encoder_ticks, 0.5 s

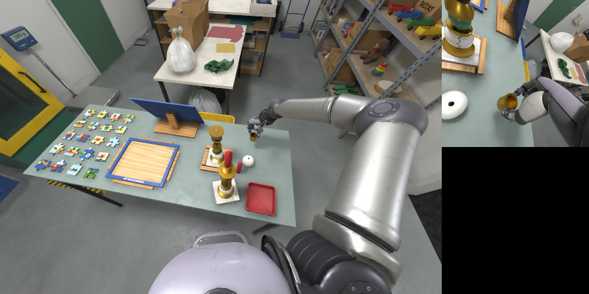R joints 116 40 31 86 -54 -29 -10, 549 -202 111, -21 -9 -97, 84 50 -23, 15, tips 13 20 104, 13 59 105, 5 37 53, -9 36 47. Torso joints 820. Base. Head -5 57. Camera 122 -8 680, 55 -5 -84, -9 -100 0
3371,2501,2397,3028,1430,1713,1936,15,13,20,104,13,59,105,5,37,53,-9,36,47,820,0,0,2048,1989,2692

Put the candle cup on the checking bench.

3212,2488,2426,2920,1456,1785,1872,0,13,28,103,14,50,103,5,37,54,-9,36,47,820,0,0,2048,1990,2690
